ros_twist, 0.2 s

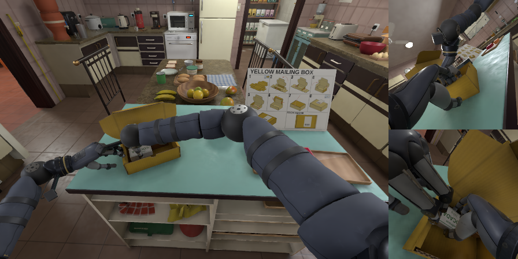R 652 43 29, 12 -8 -99, 99 10 11, 35, tips 15 12 125, 15 78 125, 6 45 62, -10 43 56, -22 42 51. L 600 125 56, 20 -69 -69, -14 68 -72, 45, tips 15 -17 125, 24 -76 126, 6 -76 125, -10 -41 66, -21 -39 60. Base. Head -19 40. Camera 130 -27 536, 73 -25 -64, -32 -95 0

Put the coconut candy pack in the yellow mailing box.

right_twist: {linear: {x: -0.002, y: 0.000, z: 0.010}, angular: {x: 0.00, y: 0.00, z: 0.00}}
right_gripper: {position: 0.036}
right_thumb: {thumb_x: 0.000, thumb_y: -0.041, thumb_z: 0.002}
right_index: {index_x: -0.003, index_y: 0.039, index_z: 0.003}
right_middle: {middle_x: 0.000, middle_y: 0.000, middle_z: 0.000}
right_ring: {ring_x: 0.000, ring_y: 0.000, ring_z: 0.000}
right_little: {little_x: 0.000, little_y: 0.000, little_z: 0.000}
left_twist: {linear: {x: 0.000, y: 0.000, z: 0.000}, angular: {x: 0.00, y: 0.00, z: 0.00}}
left_gripper: {position: 0.030}
left_thumb: {thumb_x: 0.000, thumb_y: 0.000, thumb_z: 0.000}
left_index: {index_x: 0.000, index_y: 0.000, index_z: 0.000}
left_middle: {middle_x: 0.000, middle_y: 0.000, middle_z: 0.000}
left_ring: {ring_x: 0.000, ring_y: 0.000, ring_z: 0.000}
left_little: {little_x: 0.000, little_y: 0.000, little_z: 0.000}
cmd_vel: {linear: {x: 0.000, y: 0.000}, angular: {z: 0.00}}
head: {pan: 0.00, tilt: 0.00}
